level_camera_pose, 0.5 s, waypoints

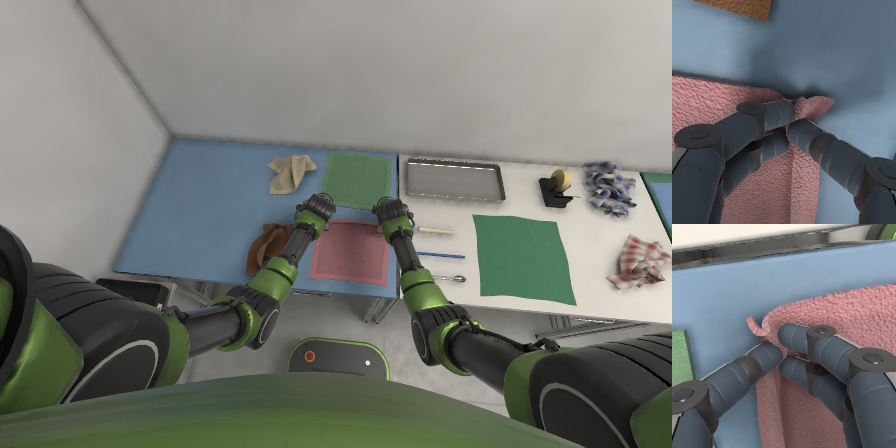R 161 934 461, 0 100 0, -12 0 -99, 0, tips 0 -10 146, 12 5 147, -12 3 146. L -43 935 476, 0 100 1, 9 -1 100, 0, tips 0 11 144, 12 -2 146, -12 -3 146. Base. Head 6 63. Camera 1753, 0 89 45, 100 0 0
R540733365500600500488500401000t500500500i500500500m500500500 L489734369500600501509499600000t500500500i500500500m500500500 B500500500 E500500

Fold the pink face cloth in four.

R540730364501600503488503401000t500532479i500475486m500476485 L489730367500600503509497600000t500470481i500522486m500523486 E501500
